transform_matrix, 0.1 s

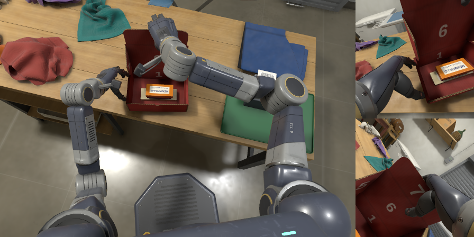R 633 20 1023, 46 -7 -88, 85 32 42, 72, tips 15 3 125, 21 90 125, 4 90 125, -13 90 122, -28 92 108. L 553 169 867, -1 -38 -92, -100 6 -2, 85, tips 13 2 124, 25 -99 126, 6 -98 125, -10 -40 65, -21 -40 59. Base. Camera 154 43 1610, 32 -8 -95, -12 -99 5
right matrix: -0.253 0.851 0.461 0.633 0.946 0.318 -0.068 0.020 -0.205 0.419 -0.885 1.023; gripper: 0.072; thumb: 0.015 0.003 0.125; index: 0.021 0.090 0.125; middle: 0.004 0.090 0.125; ring: -0.013 0.090 0.122; little: -0.028 0.092 0.108
left matrix: -0.059 -0.998 -0.007 0.553 -0.923 0.057 -0.380 0.169 0.380 -0.016 -0.925 0.867; gripper: 0.085; thumb: 0.013 0.002 0.124; index: 0.025 -0.099 0.126; middle: 0.006 -0.098 0.125; ring: -0.010 -0.040 0.065; little: -0.021 -0.040 0.059
base: 0.000 0.000 0.000

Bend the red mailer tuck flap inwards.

right matrix: -0.230 0.784 0.576 0.635 0.941 0.331 -0.075 0.019 -0.250 0.525 -0.814 1.019; gripper: 0.067; thumb: 0.015 0.007 0.125; index: 0.021 0.087 0.125; middle: 0.004 0.089 0.125; ring: -0.013 0.091 0.122
left matrix: -0.050 -0.997 -0.066 0.551 -0.928 0.070 -0.365 0.165 0.369 0.043 -0.929 0.853; gripper: 0.086; thumb: 0.015 0.003 0.124; index: 0.023 -0.097 0.126
base: 0.000 0.000 0.001
